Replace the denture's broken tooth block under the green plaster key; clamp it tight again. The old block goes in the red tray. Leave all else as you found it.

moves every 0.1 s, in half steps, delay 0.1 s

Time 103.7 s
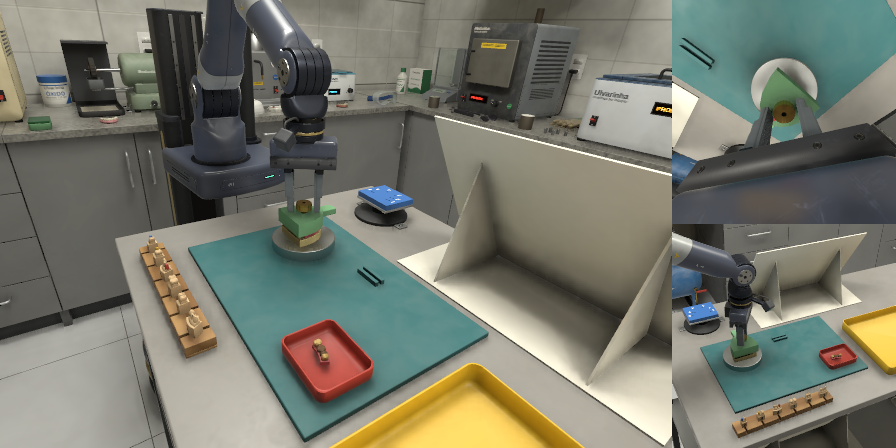C528 R491573403500600500401500487036e453468462

R500500502498394502500
R500498502500394502500
R498498500500392500500
R498500500500394500500
R498500502500394502500
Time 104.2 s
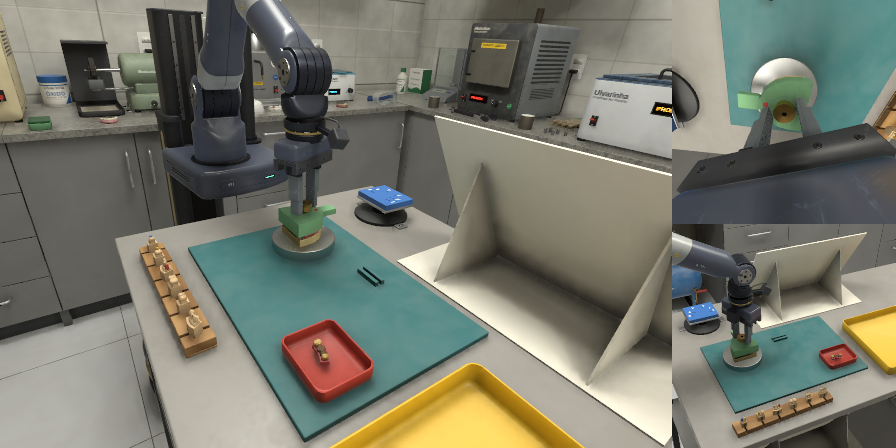C528 R491573403500600500459500409036e453468462

R500498502500394502500
R498498502500394500500
R498498500500392500500
R498498500498394500500
R500500502498394500500
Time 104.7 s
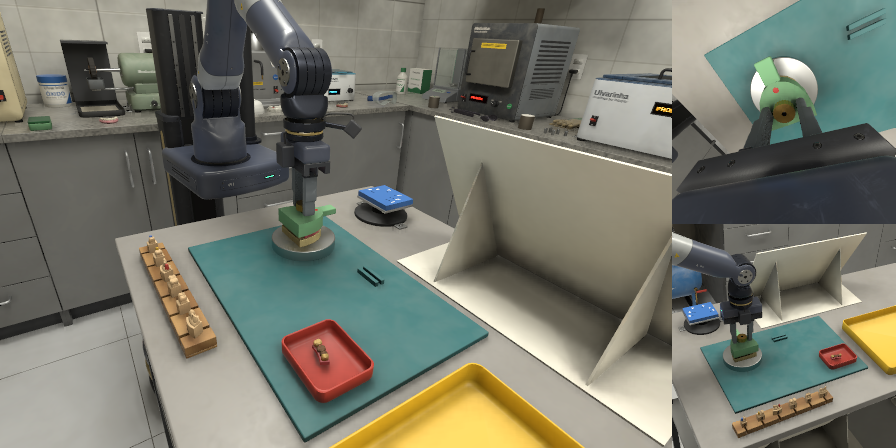C528 R491573403500600500556500417036e453468462

R498500502500396500500
R498498500500408500500
R498498500500426500500
R500498502500458500500
hold
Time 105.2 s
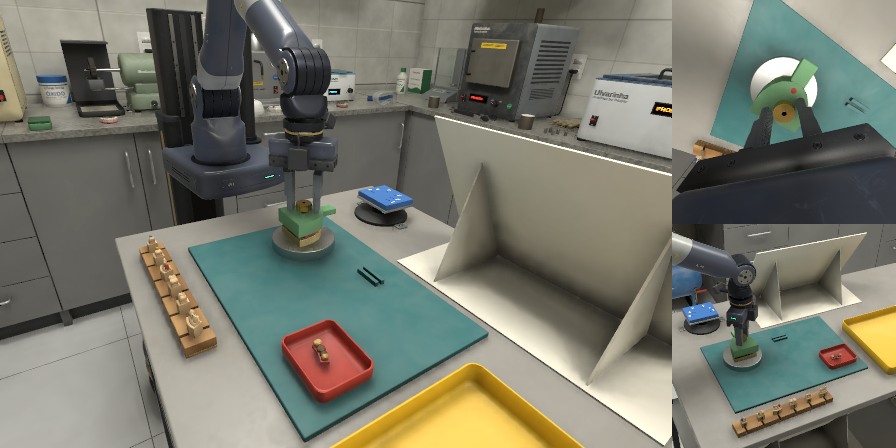C528 R491573403500600500600500491036e453468462

hold
R498500500500500500485
hold
hold
R498498502
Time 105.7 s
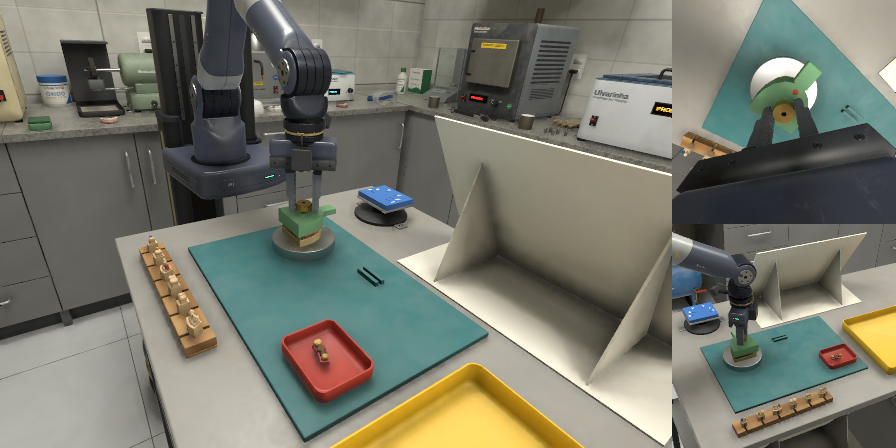C528 R491573403500600500600500497028e453468462

hold
hold
R498498502500530500500
R498498502500562500500
R498498502500586500500
R498498502500600500500
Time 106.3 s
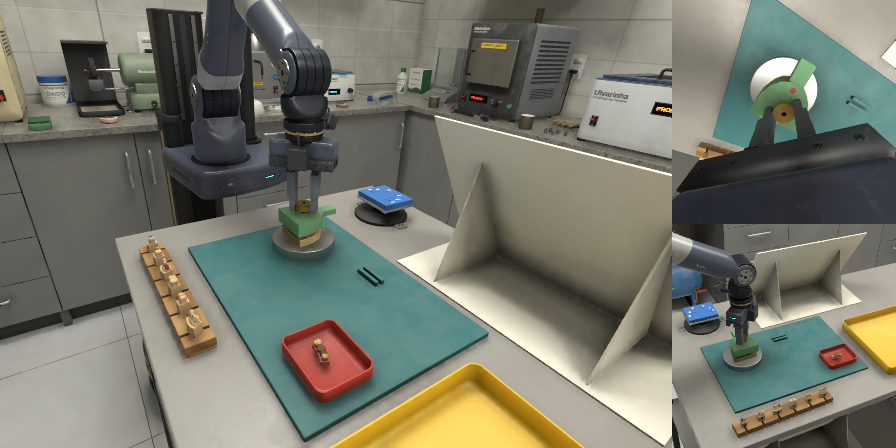C528 R491573403500600500597500475027e453468462

R498498502500604500500
R500498502500606500500
R500498502500606498500
R500498502500608498500
R500498500500606498500
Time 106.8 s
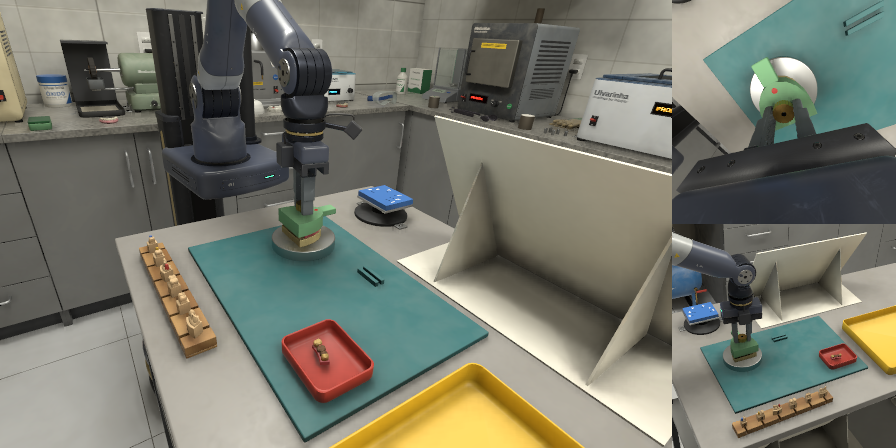C528 R491573403500600500533500405027e453468462

R500498500500606500500
R500498500500608498500
R500498500500606498500
R500498500500606498500
R498498500500606498500
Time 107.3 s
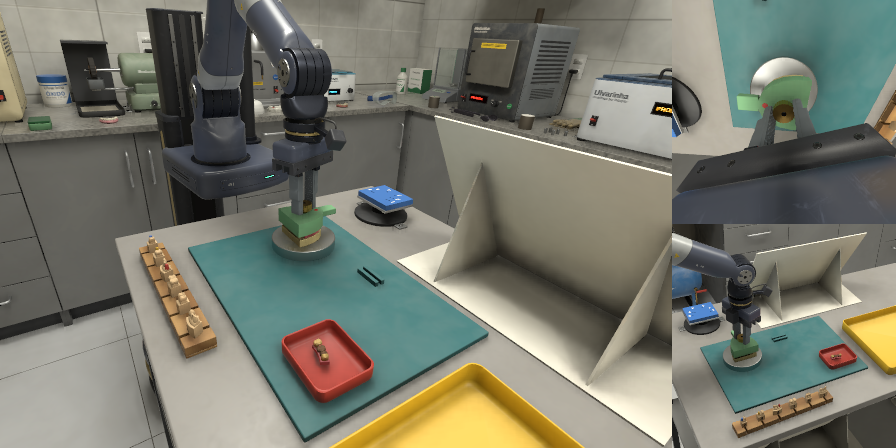C528 R491573403500600500437500422027e453468462

R498498500500606498500
R498498500500606498500
R498498500500606498500
R498498500500606498500
R498498500500608498500
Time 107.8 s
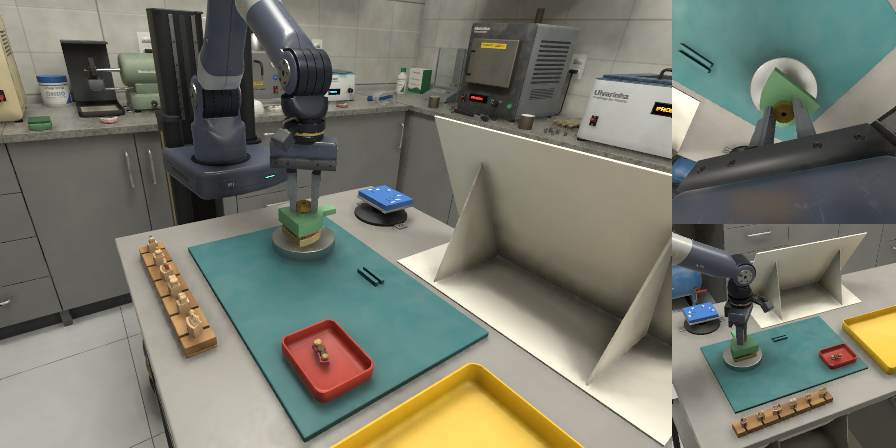C528 R491574403500600500401500511027e453468462

R498498500500606498500
R498498500498606500500
R498498500498610500500
R498498500500608498500
R498498500500608498500
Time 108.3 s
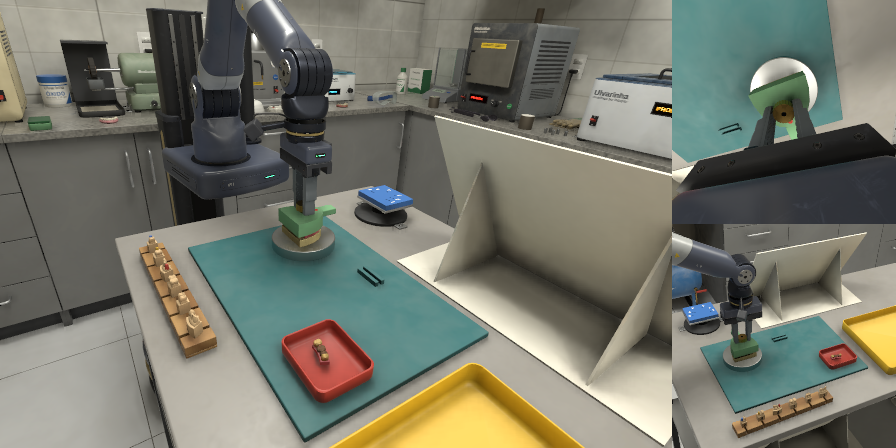C528 R491574403500600500457500590027e453468462

R498498500500606500500
R498498500500602500500
R498498502500592500500
R498498502500572500500
R498498502500540500500
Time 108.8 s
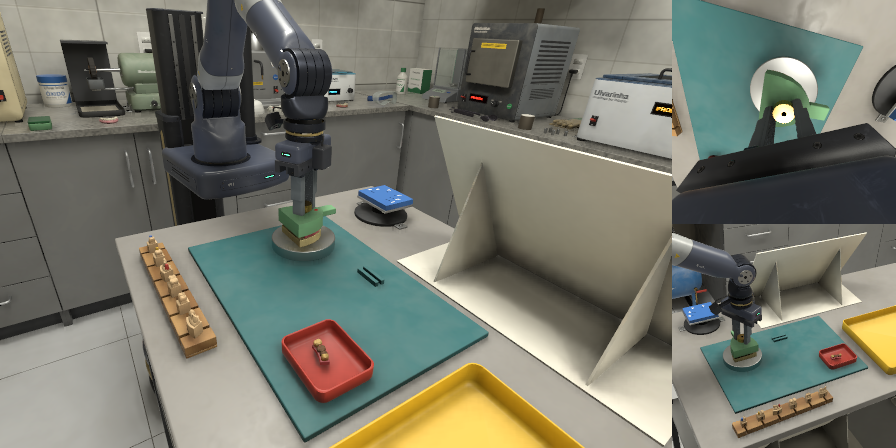C528 R491574403500600500550500586027e453468462

R498498502500516500500
hold
hold
R498498502500498500510
R498498502500498500509
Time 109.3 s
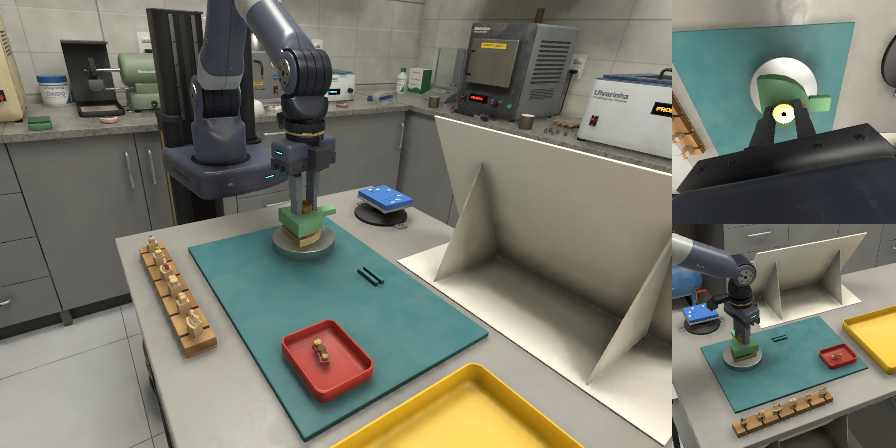C528 R491574403500600500566500575027e453468462

hold
hold
R498498500500496500500
R498498500500472500500
R498500500500442500500
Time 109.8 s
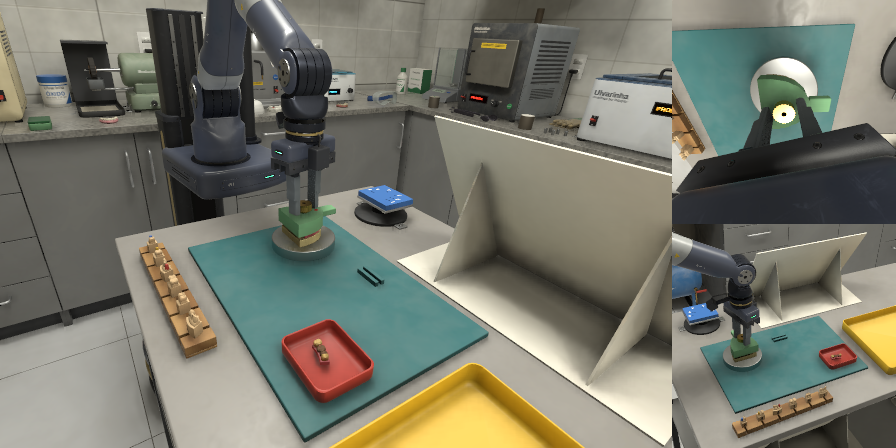C528 R491573403500600500564500577036e453468462

R500500502498418500500
R500498502498402500500
R498498502500392500500
R498498500500394500500
R498498500500394500500
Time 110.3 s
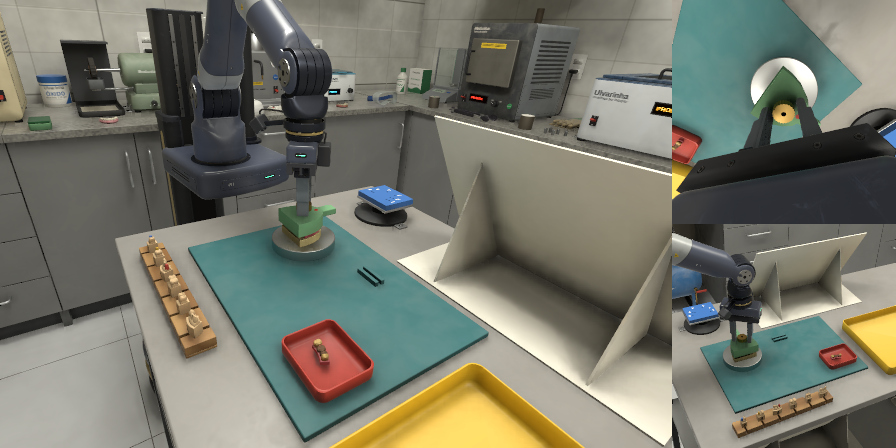C528 R491574403500600500491500600036e453468462

R498498502500394502500
R498500502500394502500
R500500502500394500500
R500498500500394500500
R498498500500392500500
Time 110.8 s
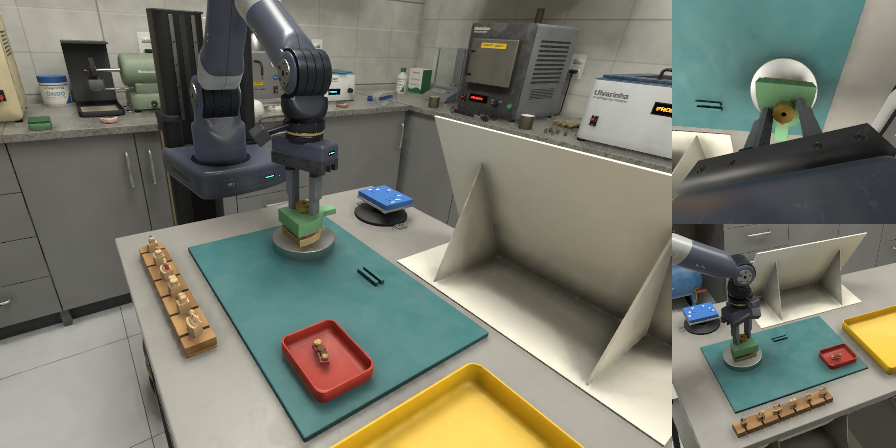C528 R491574403500600500411500546036e453468462

R498498502500392500500
R498498502500394500500
R500498500500396502500
R498500500498396502500
R498500502500394500500
